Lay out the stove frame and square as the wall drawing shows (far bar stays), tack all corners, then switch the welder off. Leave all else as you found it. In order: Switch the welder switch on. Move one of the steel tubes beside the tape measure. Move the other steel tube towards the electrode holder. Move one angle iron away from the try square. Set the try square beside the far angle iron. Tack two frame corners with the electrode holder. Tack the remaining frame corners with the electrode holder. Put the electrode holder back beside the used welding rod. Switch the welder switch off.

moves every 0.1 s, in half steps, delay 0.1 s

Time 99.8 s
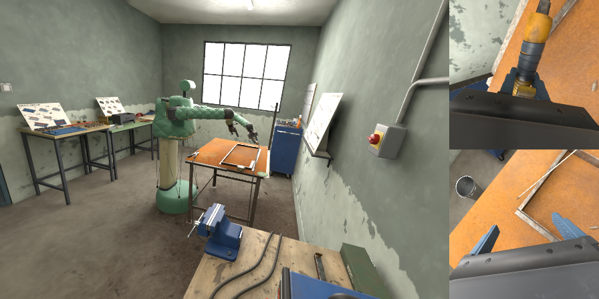C518 R547646842548583529553499415110e507559707 L606650789551586501414550488032e528587903

L485494521
L495496506
hold
L498494499500498500500
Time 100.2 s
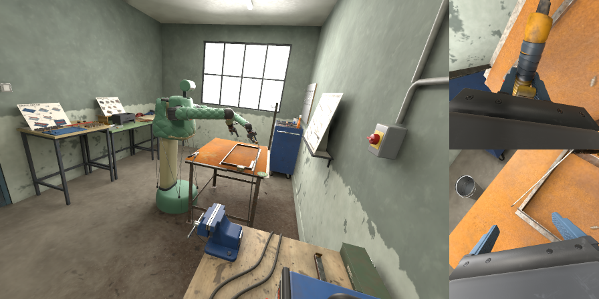C518 R547647842548583530553499415110e507560708 L605650793550586504415550483032e526586906

L496494499
hold
hold
R497496500 L497504480
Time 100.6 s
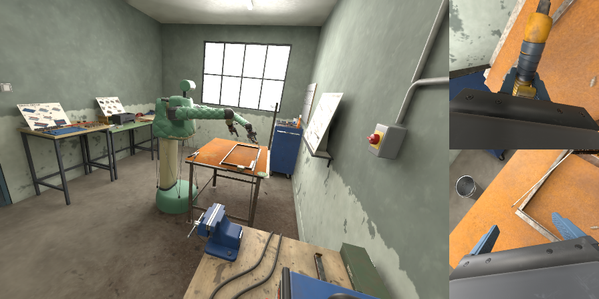C518 R547647842548583530553500415110e507560708 L604650793550586504415550483032e526586906

L499516464
L502524467
L508522483
L505514494
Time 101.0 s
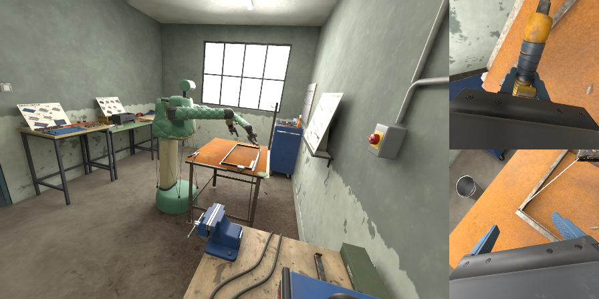C518 R547647842548583530553500415110e507560708 L605655788550586504415550483032e528589901

L503504500
L499498502
L500498500
L498498499
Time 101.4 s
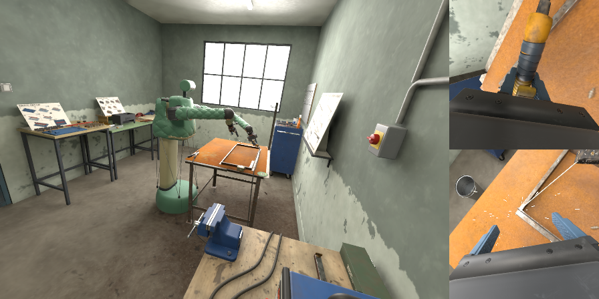C518 R547646843548583530553499415110e507560708 L606657788550587504415550483032e529590900

L497498500
hold
hold
L496494499
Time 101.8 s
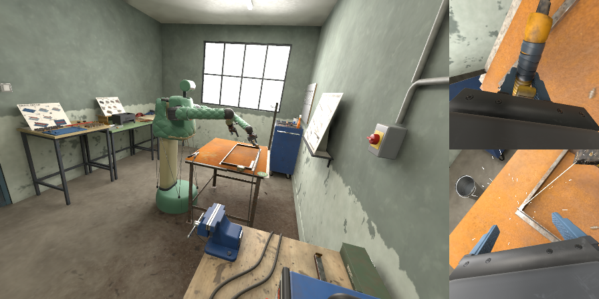C518 R547647842548583530553500415110e507560708 L606658788550587504415550483032e529590900

L494494501
hold
hold
L496496499
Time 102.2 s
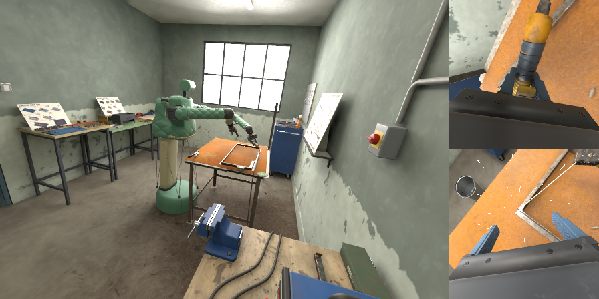C518 R547646843548583530553499415110e507560708 L606658788550587504415550483032e528590901

hold
L494496501
hold
hold
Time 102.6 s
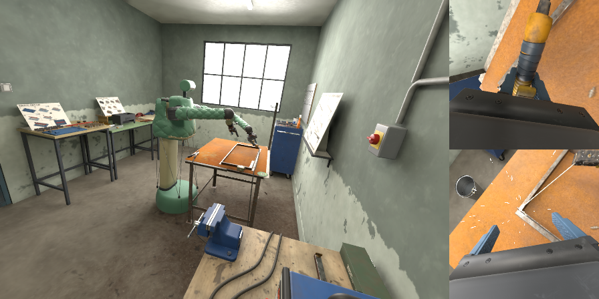C518 R547647843548583530553500415110e507560708 L605658789550587504415550483032e528590901

L497494500
L494494501
hold
L496494499
L496496499
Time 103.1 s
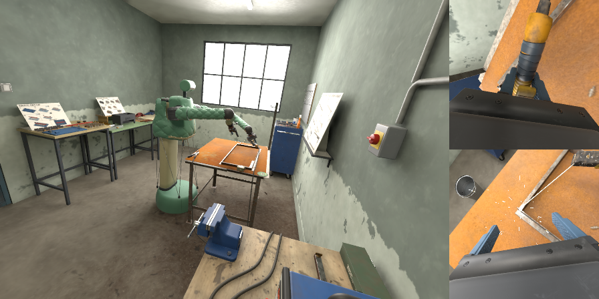C518 R547647843548583530553500415110e507560708 L605658789550587504415550483032e528590901

hold
L494496501
hold
hold
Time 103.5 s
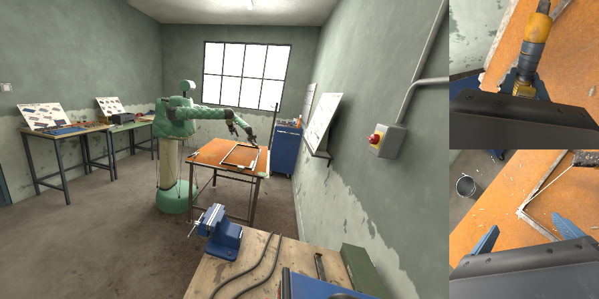C518 R547647843548583530553500415110e507560708 L605658789550587504415550483032e528591902

L496494499
hold
L494494501
hold
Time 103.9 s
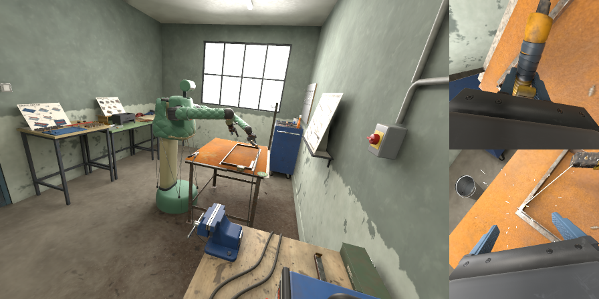C518 R547647843548583530553500415110e507560708 L604659790550587504415550483032e528591902

L492488501
L488482499
L484472498e502494497
L481468498e504490495
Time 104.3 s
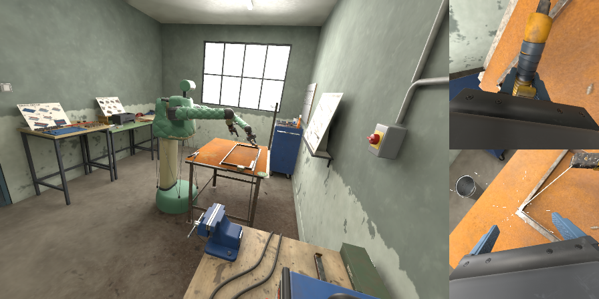C518 R547647843548583530553500415110e507560708 L603657790550586504415550483032e527590903

L481468498e504490495
L484474498
L491480498
hold
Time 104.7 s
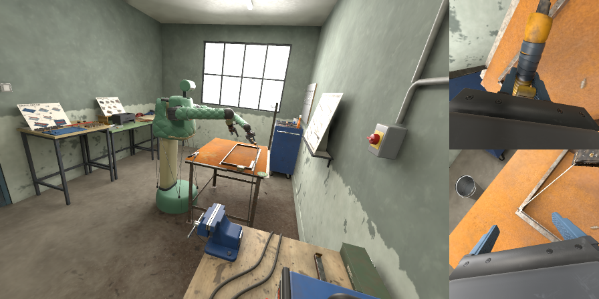C518 R547646843548583530553500415110e507560708 L600652789550586504415550483032e527587904

hold
hold
hold
R487496470499506502500 L492494487500490500500
R480496440500512503500 L487494473500478500500
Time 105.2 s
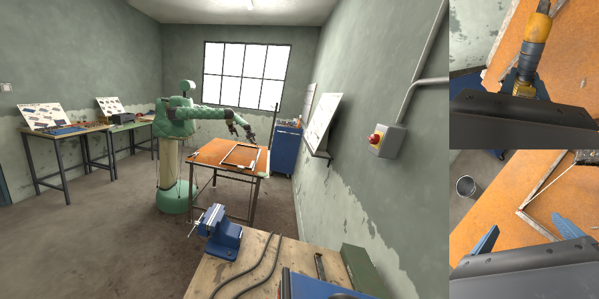C518 R547647842548583529553500415110e507560708 L600652789550586504415550482032e527587904

R474496408500518503500 L483494455501470498500
R468496392500520503500 L482494447501466498500
R466496388499520504500 L481494446501464498500
R466496388499522504500 L481494446500462500500
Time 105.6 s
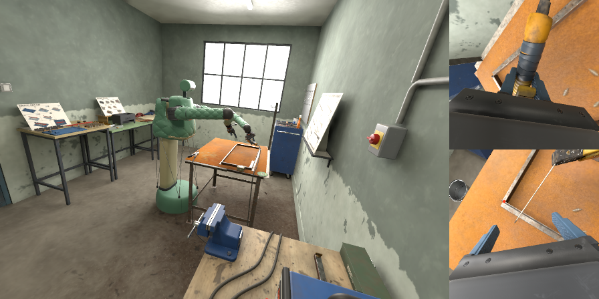C518 R541646823549584523542501409110e504558694 L597652781548586515421550464032e532589894

R464498391499522504500 L481494448500462500500e530514415
R464498391499522504500 L481496448500462500500e528512416
R465498389499522504500 L479494447501462498500
R466496388499522504500 L478496446501464498500
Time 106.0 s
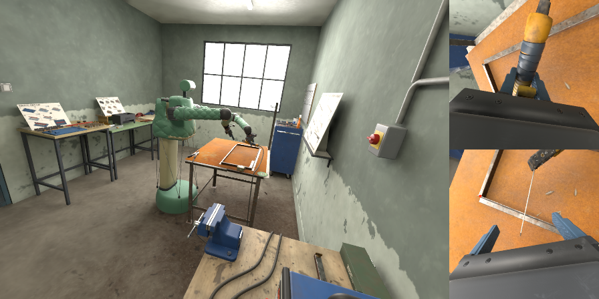C518 R534646800550585516527502404110e499557676 L593652770542586528434550444032e537591878

R464498384499524504500 L479496445500462500500
R465498387499522504500e456496415 L481494446500462500500e518502416
R465498389499522504500 L479492445500462500500e520480410
R465496389499522504500 L478492446501464498500e518472409
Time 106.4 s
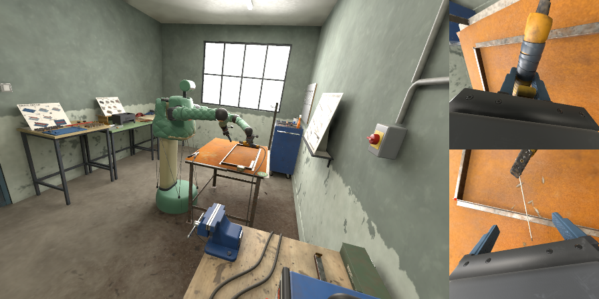C518 R527646776549587508511503401110e490555657 L589652758533586538452550428032e541594862

R462496390499522504500 L478496446500464500500e514474411
R463496388499522504500 L478494446500462500500e510478413
R465496387499524504500 L479494445500462500500e508478409
R465498389499522504500 L479494445500464500500e504482414
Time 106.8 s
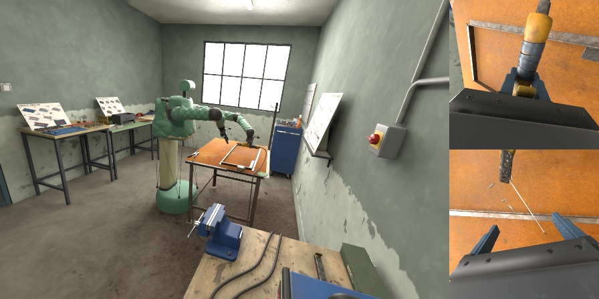C518 R519646753547588500495503400110e477554639 L585652747521586546474550418032e544587846

R464498391499522504500 L479494445500464500500e502480414
R464496391499522504500 L478494446500462500500e499478414
R464498391498522506500 L478494449500464500500e496478418
R465498392498522506500 L482494454498468499500e495482426
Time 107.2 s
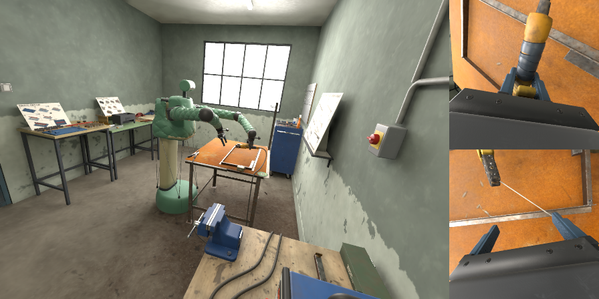C518 R512646730544590493479503402110e460554621 L581653735508586550497551414032e544581831

R464498394499522504500 L486494465498476499500e495490439
R463496393499522504500 L489496477500482500500e494494451
R464496391499522504500 Le495502469
R465492392498524503500 L498490499
